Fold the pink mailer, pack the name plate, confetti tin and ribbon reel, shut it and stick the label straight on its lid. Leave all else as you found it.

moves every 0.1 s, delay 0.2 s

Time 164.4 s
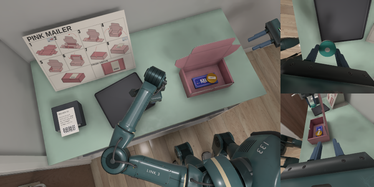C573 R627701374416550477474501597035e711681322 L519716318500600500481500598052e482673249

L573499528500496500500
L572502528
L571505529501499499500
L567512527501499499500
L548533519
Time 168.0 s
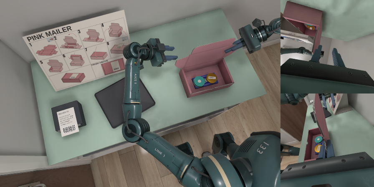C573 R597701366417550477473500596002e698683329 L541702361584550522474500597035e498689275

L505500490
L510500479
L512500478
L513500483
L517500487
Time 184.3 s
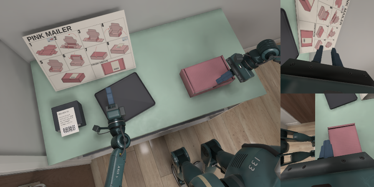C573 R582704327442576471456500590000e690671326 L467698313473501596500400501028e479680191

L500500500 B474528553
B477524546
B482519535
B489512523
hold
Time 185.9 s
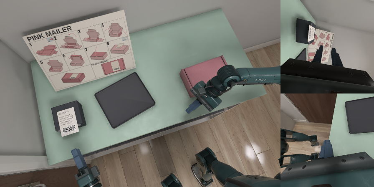C573 R551704296450576459437500578000e653671319 L440700258452500588500400501028e482685138

L483533527e508543534
L481523530e505532537
L484511527e499516532
L489505520e497506523
L494502510e498502512
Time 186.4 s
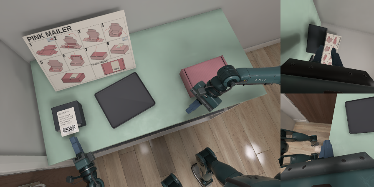C573 R551704296450576459437500578000e653671319 L431719272452500588500400500028e485709155

Le499500504
L499500500
hold
L500500500500500500472
hold
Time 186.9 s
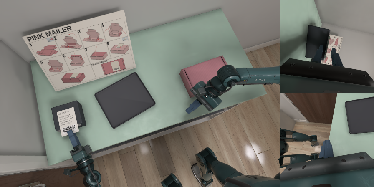C573 R551704296450576459437500578000e653671319 L428720278452500588500400500028e484711161

hold
hold
hold
hold
L500500500500500500500
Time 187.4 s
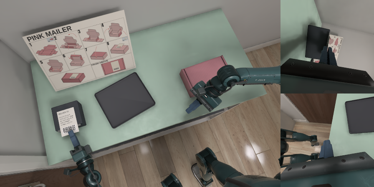C573 R551704296450576459437500578000e653671319 L428720278452500588500400500001e484711161

hold
hold
L499493501
L498485502
L497476503
L500473503
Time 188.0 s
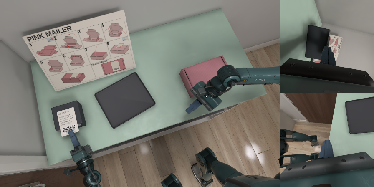C573 R551704296450576459437500578000e653671319 L428720278452500588499400500000e483710161

L520477502e486467493
L541484500e490471489
L551488498e493476490
L549490498
L531493499
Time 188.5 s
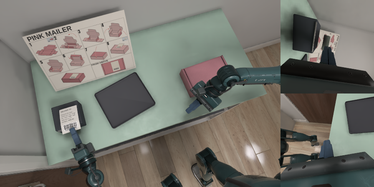C573 R551704296450576459437500578000e653671319 L436708279452500588500400500000e476695158

L511498500500500500500
L501500501
hold
hold
B500498500
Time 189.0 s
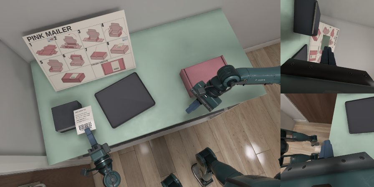C573 R551704296450576459437500578000e653671319 L450705279452500588500400500000e475691156

B499495499
B498491499
L500499500 B496487499
B495483499
B495480498
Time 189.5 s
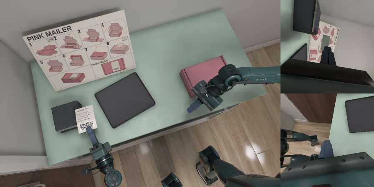C573 R553704297450576460437500578000e655671320 L452705280452500588500400500000e477691157

B494477497
B493474497
B492472497
B492469497
B492467497
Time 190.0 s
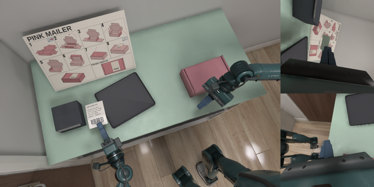C573 R565704301449576460438500578000e667671323 L463705285453500588500400500000e488691162

B491465497
B490464496
B490462496
B490462496
B489461496
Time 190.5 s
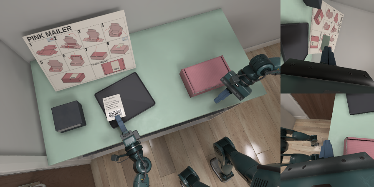C573 R584704308449576461439500579000e686671328 L481705293454500589500400500000e505691170

B489461496
B490461496
B490462497
B490462497
B490464496
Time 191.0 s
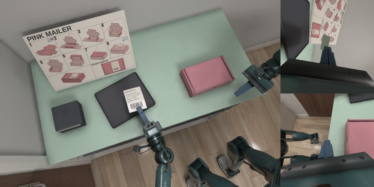C573 R606704315448576461440500580000e708671334 L504705302455500590500400500000e525691178

B491465496
B491467497
B492470497
B493473497
B494475497
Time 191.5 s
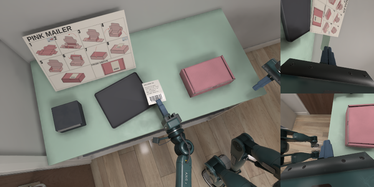C573 R626704322448576462441500581000e729671340 L523705310457500590500400500000e543691186

B494478498
B495481498
B496485499
B497489499
B498492499
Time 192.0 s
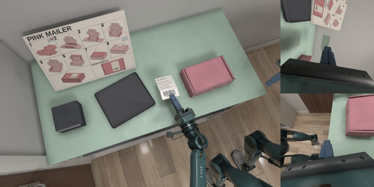C573 R640704326447576462442500581000e742671343 L537705315457500590500400500000e556691191

hold
hold
hold
hold
hold
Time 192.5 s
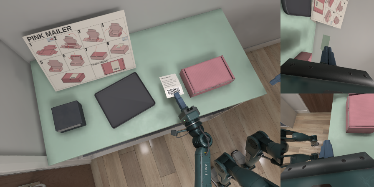C573 R643704327447576463442500581000e746671344 L541705316458500591500400500000e559691192

R480503517506504498500 L525502511499499500500e499505514
R459505534513509497500 L550504521499497499500e497506533
R450506541515511496500 L562506526498496499500e497506546
R451506542515511496500 L562505525498496500500e498502552
R452505541516511496500 L562504525498497500500e503499561
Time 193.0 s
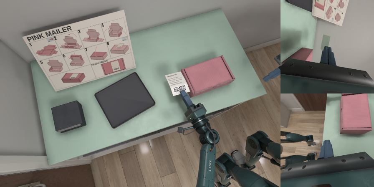C573 R635705334447580473447494584000e738669345 L551706321456501590499400501000e558692199

R452505541516511496500 L561504526498497500500e508497566
R452505542516511496500 L560505525498497500500e516498568
R456504539516511496500 L556504523499497499500e521499563
R472501524511507498500 L536502514499498499500e516499540
R490500509 L513501505
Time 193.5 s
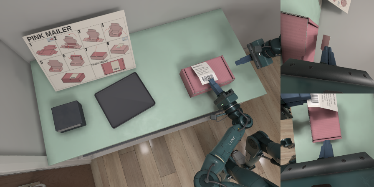C573 R609708356452587506462474589000e709663343 L584708334451504587499400504000e561692231

hold
hold
hold
hold
L500500499
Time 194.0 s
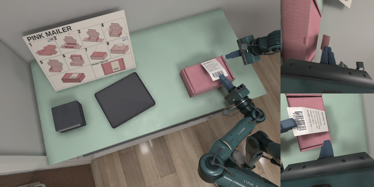C573 R602708362454587517467466588000e701662340 L593709338449505586498400505000e565692242

hold
hold
L499500500
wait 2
L501506505499500500500e503496507
L503513510497499499500e505492514
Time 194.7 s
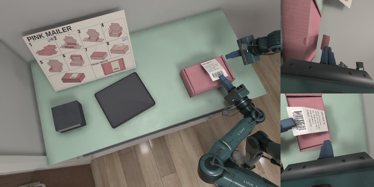C573 R602708362454587517467466588000e701662340 L593709338449505586498400505000e565692241

L503516507495500498500e504493512
R497502499 L501515501495500498500e501494506
R481508494 L501514496e500497502
R464517490 L502511495498500499500e500497502
R460525489 L501508496
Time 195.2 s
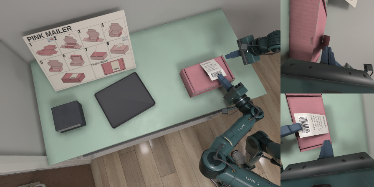C573 R601708362454587517467466588000e700662340 L594715340449512585496401511000e566690245

R466526491
R480523494
R493518498
R500511501
L500500500
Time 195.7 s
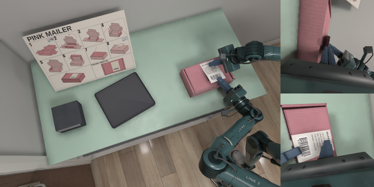C573 R585719358454587517467466588000e683669330 L594718339449513585495401513000e566689246

hold
hold
L500500500500500500512
hold
hold
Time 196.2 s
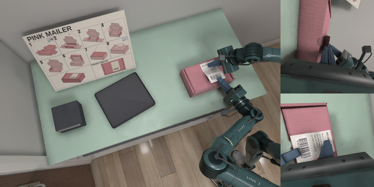C573 R585720358453587517468465588000e683669330 L594718339449514585495401513000e566689246

hold
L502500497e500497501
L506499490e499490503
L509498485e499488504
L510498484e499487505
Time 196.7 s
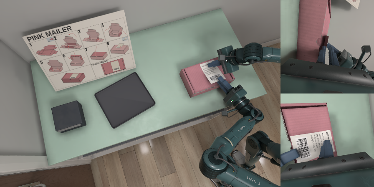C573 R585720358453587517468465588000e683669330 L594718338449513585495401513012e566689246

R500503501 L496499482501503500538e491486490
R500494502499501499500 L473499479502508500500
R503489493 L456500475503512501500
R508490475 L453500473504514501500
R511498471 L454500473504515501500
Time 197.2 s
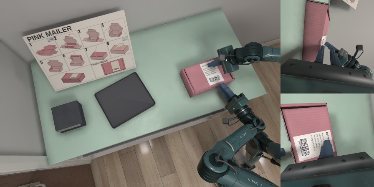C573 R585720358453587517468466588000e683669330 L595717330452513587496401512019e561681240

R506507484 L454500473504515500500
R501511496 L463501478503511500500
R500511500 L483502489
R500507501 L497501498500502501500
R501505501
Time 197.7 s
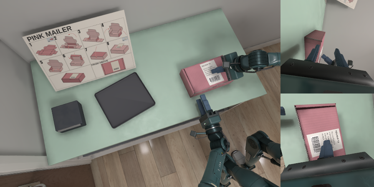C573 R588719349454587517468466588000e687667334 L569717315476505597499400505050e554674204

R501500501
R501492501
R503488492
R508490475
R510498472
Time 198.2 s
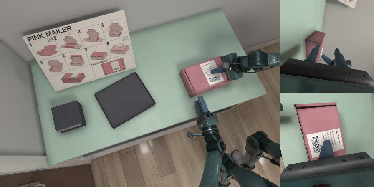C573 R588719349454587517468466589000e687667334 L569717314478505597500400505050e554674202

R506507484
R501511496500500500500
R500513500
R500509500
hold
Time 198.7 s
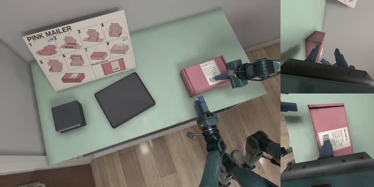C573 R591719340454587517468466589000e690665335 L569717314478505597500400505050e554674202

R500504500
hold
hold
R500494500 L499498493
R503484501500500500540 L499496485
R516475506500500500540 L499494480
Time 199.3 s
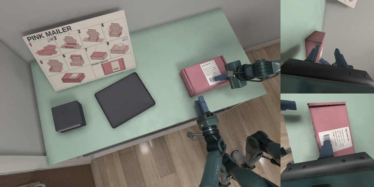C573 R591721340454587517468466589000e690666335 L569717314478505597500400505050e554674202

R532473512500500500540 L499493480
R540472516500500500540 L499494482
R541473515500500500540 L499495483
R540473514500500500533 L499497489
R537474514
